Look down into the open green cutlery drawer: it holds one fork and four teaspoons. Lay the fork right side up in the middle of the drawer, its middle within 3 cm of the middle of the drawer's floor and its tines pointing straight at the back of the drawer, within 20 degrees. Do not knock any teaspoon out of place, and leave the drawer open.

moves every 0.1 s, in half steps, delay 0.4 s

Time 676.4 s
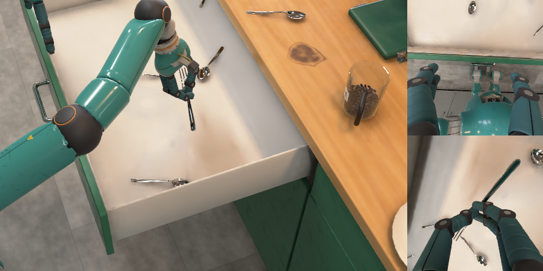C553 R494781502529596496431518430000t500498643i512503644m488503645e445736438 L417743514500600500537500407126t500575645i512426647m488426647e370715564

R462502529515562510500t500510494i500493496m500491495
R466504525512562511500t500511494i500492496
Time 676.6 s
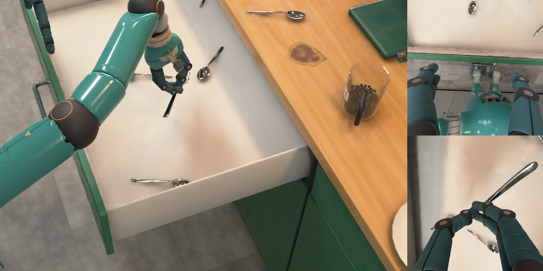C553 R488780506525597497416520449000t500498643i512503645m488503645e443736441 L417743514500600500537500407126t500575645i512426647m488426647e370715564

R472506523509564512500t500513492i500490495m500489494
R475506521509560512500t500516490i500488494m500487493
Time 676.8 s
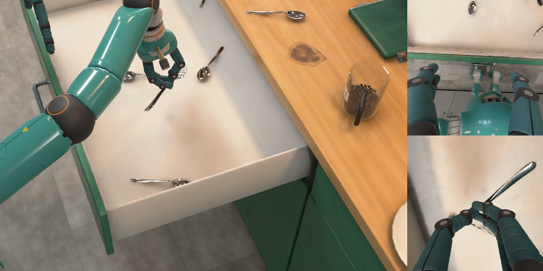C553 R483780510520598498406519471000t500498643i512502645m488503645e441737444 L417743514500600500537500407126t500575645i512426647m488426647e370715564

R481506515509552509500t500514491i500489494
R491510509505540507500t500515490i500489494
